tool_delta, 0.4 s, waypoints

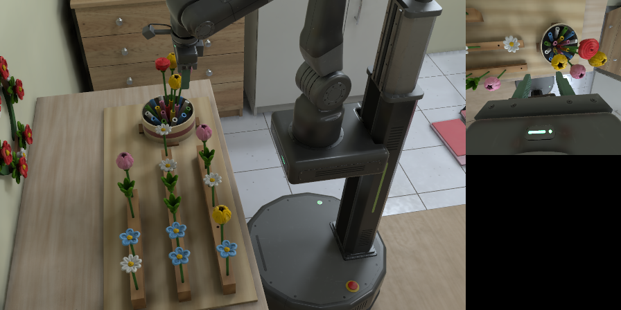R -130 770 1097, -11 98 14, -20 -16 97, 51. Base. Camera 1030, 0 69 72, 100 0 0

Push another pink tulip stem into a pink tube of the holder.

R469357515518490514500 B500500500
